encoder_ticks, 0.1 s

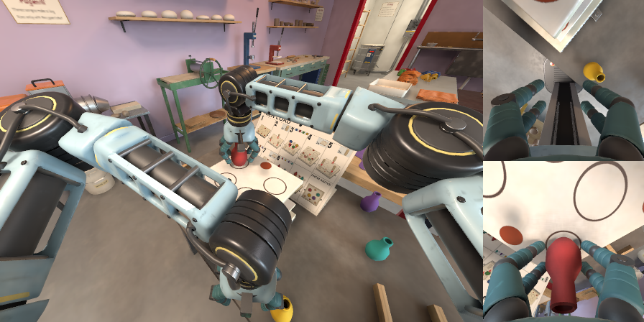R joints 113 -2 -101 59 -73 86 139, 545 53 244, 19 3 -98, -17 99 0, 51, tips 18 -34 131, 19 33 131, -19 32 131, -19 -32 131. L joints 112 17 -90 133 -70 80 24, 222 7 170, 0 1 -100, -1 -100 -1, 55, tips 18 35 131, 19 -36 131, -19 -36 131, -19 36 131. Torso joints 623. Base. Camera 139 8 554, 77 7 -63, 9 -100 0
3338,2028,901,2717,1222,3023,3633,51,18,-34,131,19,33,131,-19,32,131,-19,-32,131,3327,2242,1020,3567,1254,2963,2323,55,18,35,131,19,-36,131,-19,-36,131,-19,36,131,623,0,0,2048

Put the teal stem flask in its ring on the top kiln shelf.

3338,2028,901,2716,1222,3023,3632,57,18,-37,131,19,37,131,-19,36,131,-19,-37,131,3327,2242,1020,3567,1254,2963,2323,55,18,36,131,19,-36,131,-19,-36,131,-19,37,131,623,0,0,2048
